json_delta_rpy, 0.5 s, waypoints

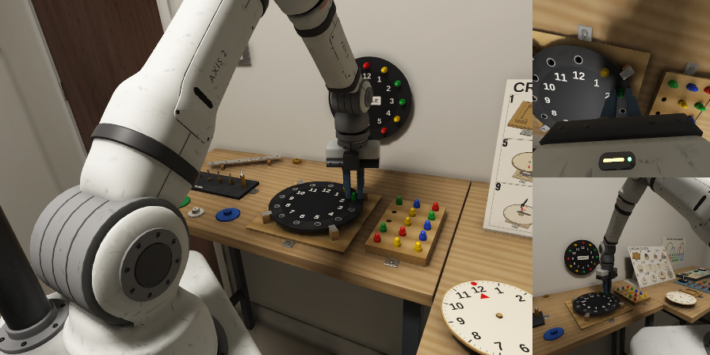R 553 272 48, -1 0 -100, 72 -70 -1, 16. Base. Camera 84 -344 475, 35 83 -43, 89 -44 -13

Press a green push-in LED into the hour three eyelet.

{"arm": {"position": {"x": -2.2, "y": -8.7, "z": 19.8}, "rotation": {"roll": 0.0, "pitch": -0.1, "yaw": 0.0}, "grip": 0.17}}
